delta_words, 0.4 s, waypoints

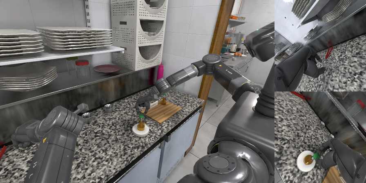R 47 495 730, 0 100 1, -94 -1 34, 14, tips 15 32 124, 23 61 126, 6 62 126, -10 40 66, -21 39 60. L -321 374 348, -32 94 11, 88 34 -33, 9, tips 15 -29 124, 15 -64 125, 6 -44 74, -10 -40 66, -21 -39 60. Base. Camera 1471, 2 43 90, 100 -4 0

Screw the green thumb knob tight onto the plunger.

R down 8 near 1 cw 20 close 13t500507498i500495499m500496498r500501497l500500499 L near 1 open 1t500500500i500499501m500500500r500500500l500500500 B500500500
